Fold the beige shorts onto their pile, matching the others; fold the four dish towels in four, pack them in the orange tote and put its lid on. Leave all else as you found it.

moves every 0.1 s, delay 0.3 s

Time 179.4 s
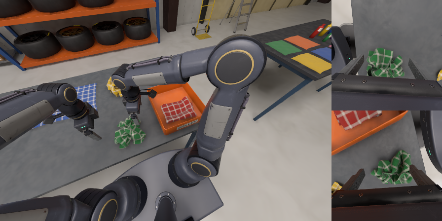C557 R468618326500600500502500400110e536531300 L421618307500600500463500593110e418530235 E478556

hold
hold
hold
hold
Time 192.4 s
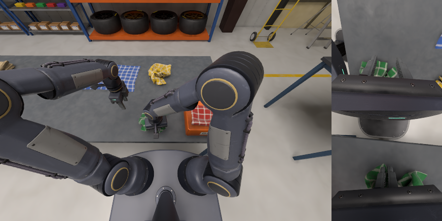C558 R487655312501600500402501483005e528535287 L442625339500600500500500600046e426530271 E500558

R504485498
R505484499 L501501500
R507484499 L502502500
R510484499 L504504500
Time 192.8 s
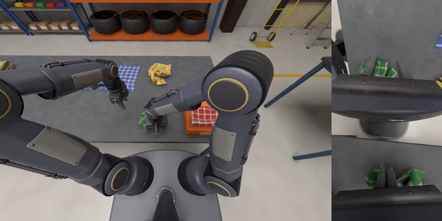C558 R488651311500600500401500483004e531533285 L442625339500600500500500600046e426530271 E500558

R513483498 L506505501
R515483499 L507507501
R517482499 L508509502
R520482499 L509511502
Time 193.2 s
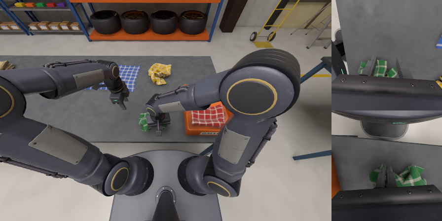C558 R491644311500600500402500483003e537531282 L443627339500600500500500600046e426530272 E500558

R522480499 L510512502
R523480499 L511513503
R523481499500500500500 L511513503
R516488499 L507509501
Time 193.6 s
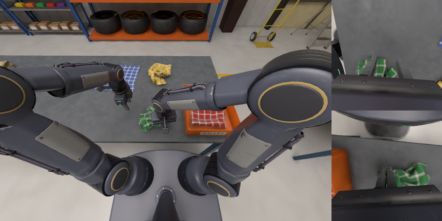C558 R498637311500600500401500483003e546528277 L446631340500600500500500600046e428531276 E500558

hold
R500499499 L500500499
hold
hold
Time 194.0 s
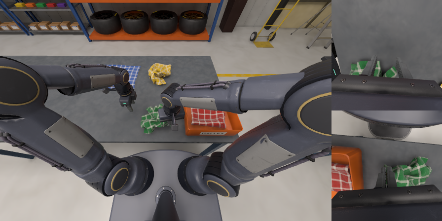C558 R506631311500600500402500483003e556527272 L449635341499600500500500600046e430531280 E500558

L514510491500498500494
L527521483500495500500e514499508
L531524480500494500500e518500510
L527522483500494499500
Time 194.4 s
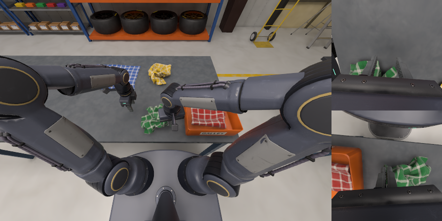C558 R506631311500600500402500483003e556527272 L450636341500600500500500600046e430531280 E500558

L521520487500493499500
L515517491500494500500
L510514495500496500500
L506513498
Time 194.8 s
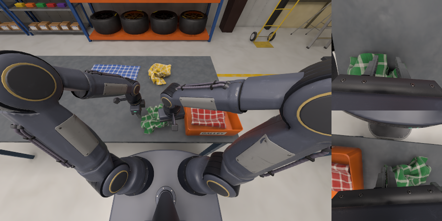C558 R505631311500600500401500483003e556527272 L461646334500600500492500600040e436531284 E500558

L503511499
L502509499
L501507499
L500505500
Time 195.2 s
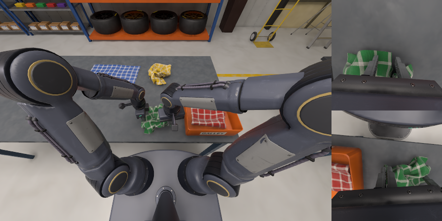C558 R505631311500600500401500483003e556527272 L465652333500600500487500599040e440533288 E500558

L500503500
L500502499
L500502499
hold
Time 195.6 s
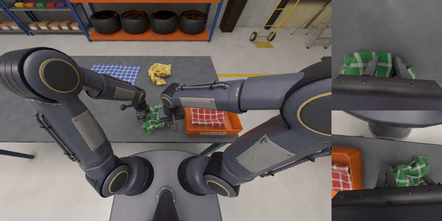C558 R505631311500600500401500483003e556527272 L465655333500600500487500599041e441534291 E500558

hold
L500502499500500500496
hold
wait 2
L500502499501500501495
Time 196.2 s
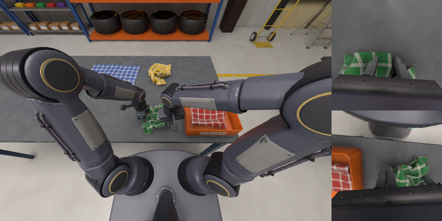C558 R505631311500600500401500483003e556527272 L465655333501600499487501599040e441534292 E500558

hold
hold
hold
L499502500501500500495
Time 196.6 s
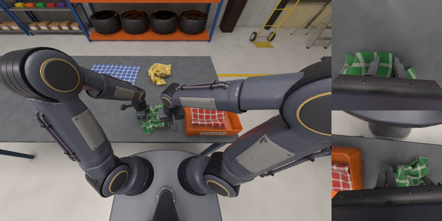C558 R505631311500600500401500483003e556527272 L465655333501600499487501599032e441534292 E500558

hold
hold
L500502499
L500502499501500500495
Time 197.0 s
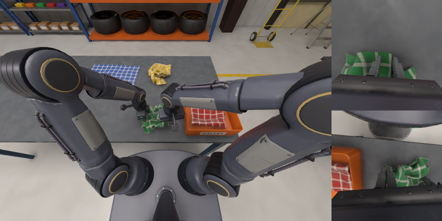C558 R505631311500600500401500483003e556527272 L465655333500600499487501599027e441534292 E500558

hold
hold
L500502500500500501500
L499502500500500501495
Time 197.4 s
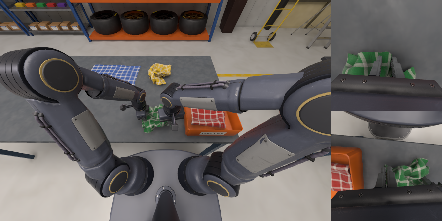C558 R505631311500600500401500483003e556527272 L465655333501600500487501599023e441534292 E500558

hold
hold
hold
L500502499501500500496
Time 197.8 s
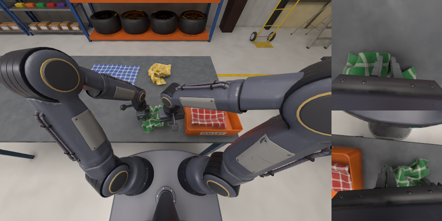C558 R505631311500600500401500483003e556527272 L465655333501600499487501599018e441534292 E500558

hold
hold
hold
L500502500500500501493
L500502500500500501493
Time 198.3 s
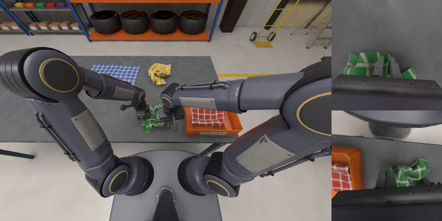C558 R505631311500600500401500483003e556527272 L465655333501600500487501599014e441534292 E500558

L499502500501500501495
L499502499
hold
L500502499500500500500
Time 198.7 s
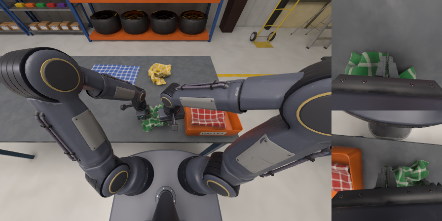C558 R505631311500600500401500483003e556527272 L465655333500600499487501599005e441534292 E500558

hold
hold
R500497501500493500500 L499494498
R500494504500486500500 L498486498
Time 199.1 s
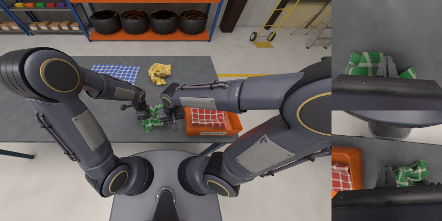C558 R505631311500600500401500483003e556527272 L465655333501600500487500599002e441534291 E500558

R500492505500482500500 L497480497
R500492505500482500500 L497479497
R500491506501482500500 L496479497500499500500
R501490506501482500500 L495479497500497500500
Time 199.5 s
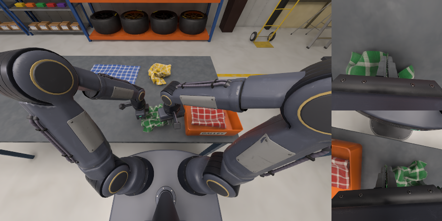C558 R505629312500600500404500471003e557527272 L465651332500600500487500599002e440533289 E500558

R501491505500483500500 L493479497500497500500
R501491505500483500500 L492478496500497500500
R501490505500482500500 L490478496500496500500
R502489505500482500500 L489478496500496501500
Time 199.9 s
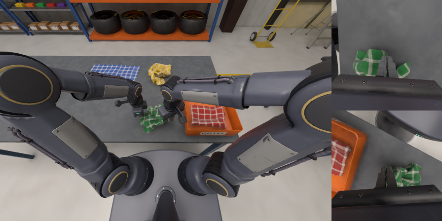C558 R506626315500600500415500447003e558527272 L463643331500600500484500599002e436531282 E500558

R501489505500483500500 L489478496500496501500
R501489505500483500500 L489477495500497500500
R501488506500483500500 L489477495500497500500
R502487506500483500500 L490476495500496500500
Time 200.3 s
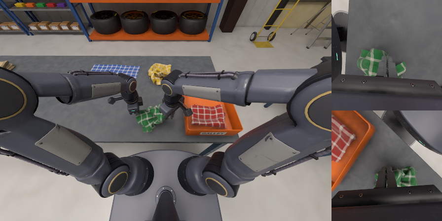C558 R506622317500600500431500428003e560528273 L459634330500600500479500598002e431529274 E500558

R502486507500483500500 L491475495500496500500
R501485506500483500500 L492474494500496500500
R501484507501482500500 L493474494500497501500
R501483508501483500500 L495473494500497501500
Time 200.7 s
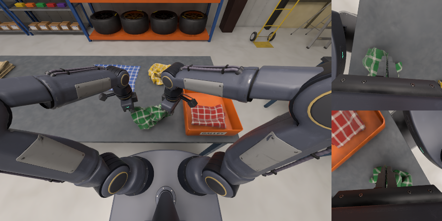C558 R507617320500600499450499413003e561528273 L454624328500600500474500597002e427529266 E500558

R500481510503483501500 L497471494502495502500
R498478511505483502500 L498470494504494503500
R498474512507483503500 L497468492506493505500
R498471513507483504500 L497466492506493505500
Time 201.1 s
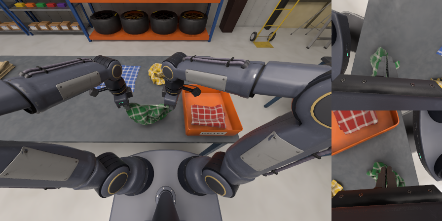C558 R507610324500600500473500404003e562528273 L451613326499600501470499595002e423529259 E500558

R497468514507483504500 L498465492505493505500
R496465515507483504500 L498463491505493504500
R497462516507483503500 L498462490506493504500
R496460516507483503500 L498461489506493505500
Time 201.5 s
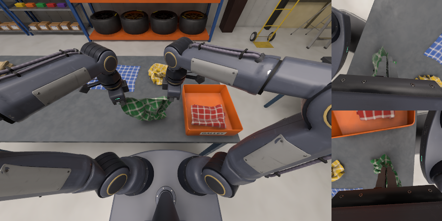C558 R506599329494599509497508400003e565528271 L450600324493599508461489591002e418531251 E500558

R495460516506484503500 L498460489505493505500
R495461516506484503500 L499461489505494505500
R497474510504490502500 L499475493504496503500
R499490503502496501500 L500491497
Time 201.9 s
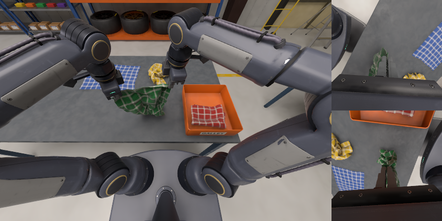C558 R504584336486598516521518404003e566528271 L449584320485598515453480586002e415532247 E500558

R500499500
hold
hold
hold
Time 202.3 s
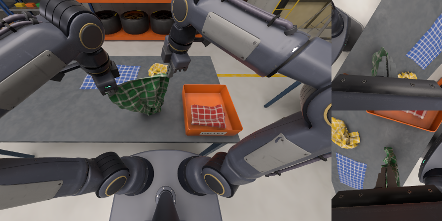C558 R503575340482597518532523408003e566529272 L449575318481596519450474583002e414533245 E500558

hold
hold
hold
hold
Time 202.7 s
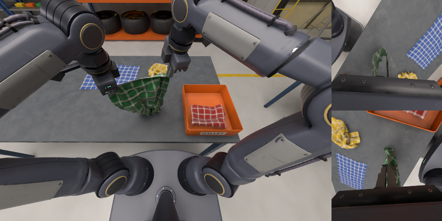C558 R503575340482597518532523408003e566529272 L449576318481597518450475583002e414533246 E500558

hold
R499488504503495501500 L502488494503497501500
R497477509507491502500 L503476490505495503500
R497470512509489502500 L503469488507494504500
R496470512509489502500 L503470489507494504500
R496471512509489502500 L504471489507494503500
R497472511509489502500 L503472489506494503500
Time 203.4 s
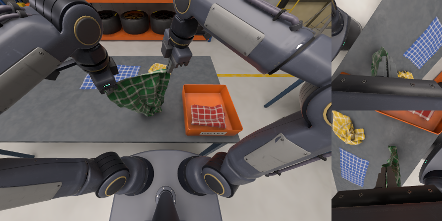C558 R502569343479595522538529412003e566529273 L450569316478595522447469579002e413533245 E500558

R498477509507491501500 L503477491505495503500
R498482507505493501500 L502482493504496502500
R498486506505494501500 L501485494504497502500
R499486506505495501500 L500485493503497502500e504498498
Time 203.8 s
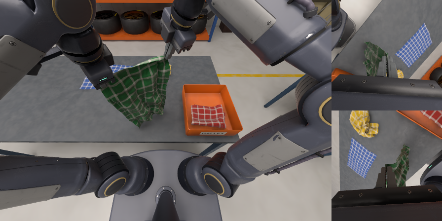C558 R500558348472591529551540424003e565529274 L451558312472592529442460571002e413533246 E500558

R500487505504496501500 L500487493503497502500e508497493
R501489505503497500500 L500489495e510497489
R501490505503497500500 L500490495502498501500e511497488
R501490505504497500500 L500490494502498501500e512497488
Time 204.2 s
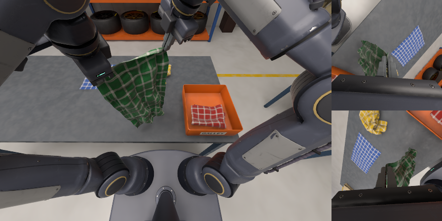C558 R499552350468589532556545431003e564529275 L452552310469589532440455566002e414533247 E500558

R502490505504497500500 L500490494502498502500e512498487
R502491505503497500500 L500490494502498502500e512498488
R503495505502499500500 Le508498492
hold
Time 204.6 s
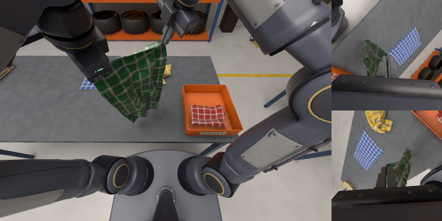C558 R498547352465587534560548436003e563529277 L452547308467588535439452563002e419531243 E500558

L498499497
R504500502
hold
L498501497
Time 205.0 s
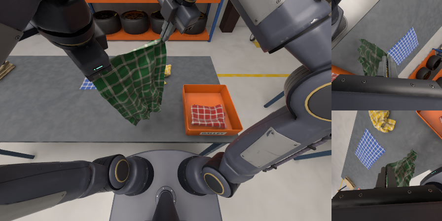C558 R498545353464587534561550439003e563529278 L452545308465587536439450562002e422531240 E500558

hold
Re500495496 Le502496494
R504501502e502491495 Le502493491
Re504487495 Le502490489
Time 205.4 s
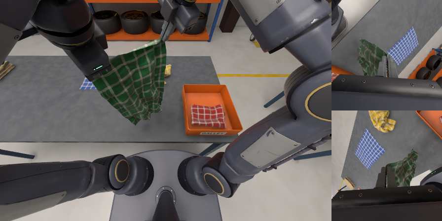C558 R498545353464587534561550439003e563529278 L452545308465587536439450562002e422531240 E500558

Re506486496 Le502488488
Re506483495 Le502486488
Re506481495 Le502484487
Re506480494 Le502483487
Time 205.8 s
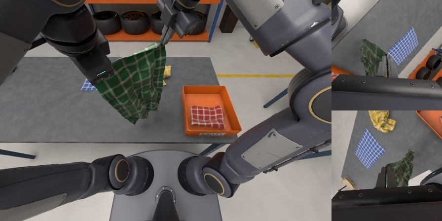C558 R498549353464587534561550439003e563530276 L452549308465587536439450562002e422532238 E500558

Re506479495 Le501482488
Re505479495 Le501482489
Re505479496 Le501482490
Re504478496 Le501481490
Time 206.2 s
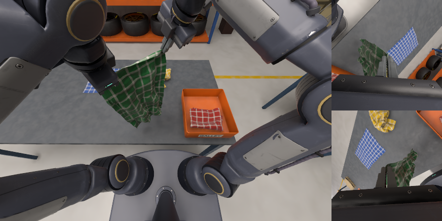C558 R498556353464587535561550439003e565530274 L452556308465587536439450562002e423533233 E500558

Re504478497 Le501481491
Re503479497 Le501481492
Re503479498 Le501481493
Re502481498 Le501482494
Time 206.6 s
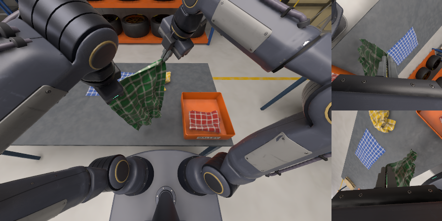C558 R498565353464587535561550439003e567530273 L452565308465587536439450562002e423534230 E500558

Re502483499 Le501485495
R504500502e502487499 Le501488496
Re501490500 L498500497e500491497
Le500494498
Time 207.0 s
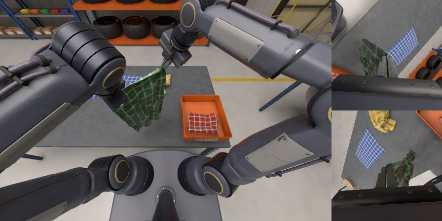C558 R498574353464587535561550439003e568530272 L452574308465587536439450562002e423534227 E500558

hold
hold
hold
hold
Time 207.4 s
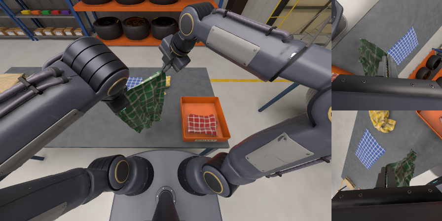C558 R498578353464587535561550439003e568529272 L453577308465587536439450562002e423534227 E500558

hold
hold
hold
hold
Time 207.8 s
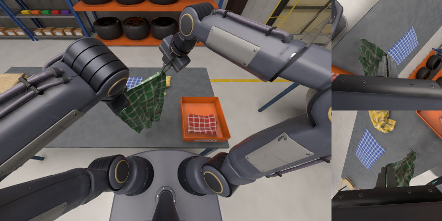C558 R498578353464587535561550439003e568529272 L453577308465587536439450562002e423534227 E500558

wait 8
R509500493499505498500 L496501495498503499500
R514501484497510497500 L493501493496508498500
R516501478496513496500 L492501491495510497500
R515501477496513495500 L493501491494510498500
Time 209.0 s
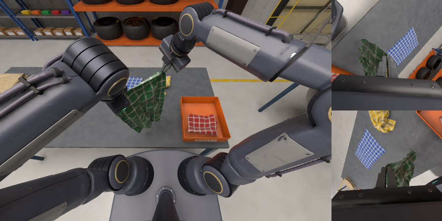C558 R498578352464587535561550438003e568529272 L453577308466587536439450562002e423534227 E500558

R515501477496513495500 L493502492494510498500
R515502477495513496500 L493502493494511498500
R515502476495513496500 L494502493494511497500
R515502475495512495500 L495502494494511497500
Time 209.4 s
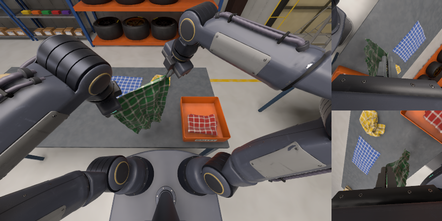C558 R502578343474590534553543427003e571529267 L451578306475590535447457573002e422536222 E500558

R514502474495512495500 L496502495494510498500
R513502473495513495500 L497502495495511498500
R513502471495514496500 L497502496495512499500
R513503467495515497500 L498503496494513499500
